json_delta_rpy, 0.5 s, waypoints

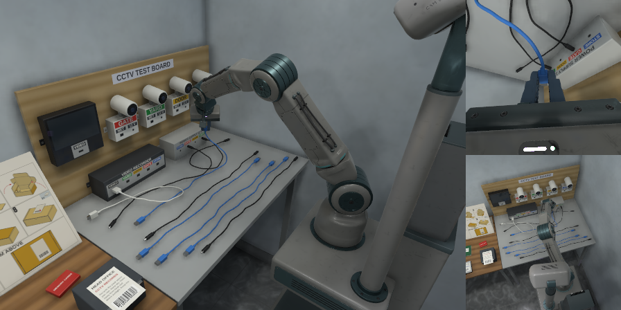R 674 -98 165, 32 -39 -86, 76 64 0, 14. Base. Camera -84 785 717, 49 -71 -51, -81 -59 3

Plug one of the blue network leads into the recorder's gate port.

{"arm": {"position": {"x": 19.0, "y": 148.2, "z": -69.5}, "rotation": {"roll": 0.3, "pitch": -0.1, "yaw": 33.0}, "grip": 0.00}}
